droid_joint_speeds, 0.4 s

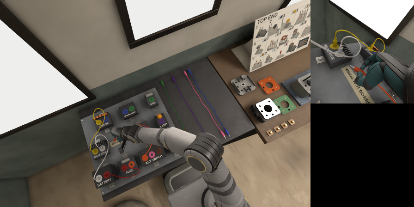R joints 0 47 31 96 -14 4 14, 524 295 48, -12 33 -93, 93 38 1, 2, tips 15 27 90, 16 47 92, 6 37 54. Torso joints 583. Base. Camera 282 130 901, 35 -11 -93, -45 -89 -6

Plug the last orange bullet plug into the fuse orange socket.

[-0.18, -0.61, -0.16, 0.42, -0.26, -0.22, -0.25, 1.00, 0.000, 0.000, 0.000, 0.000, 0.000, 0.000, 0.000, 0.000, 0.000, 0.000, 0.000, 0.000, 0.000]
